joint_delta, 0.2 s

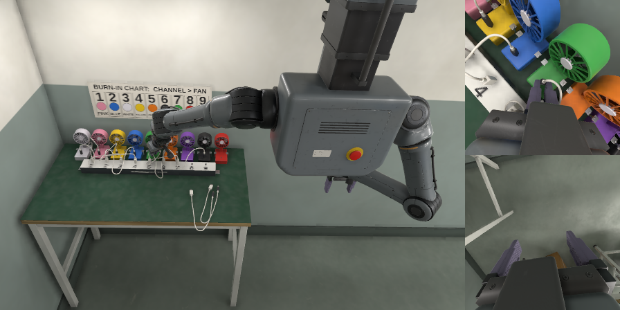R joints -25 26 -33 127 70 -97 -30, 219 -235 126, 0 0 -100, 0 -100 0, 94. L joints 43 53 -77 48 -23 -18 113, 548 623 59, 43 33 -84, 61 -79 0, 11. Torso joints 598. Base. Camera -776 371 1133, 77 -9 -63, -6 -100 7

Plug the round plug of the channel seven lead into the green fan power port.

L499498500496501501499489 B500500500
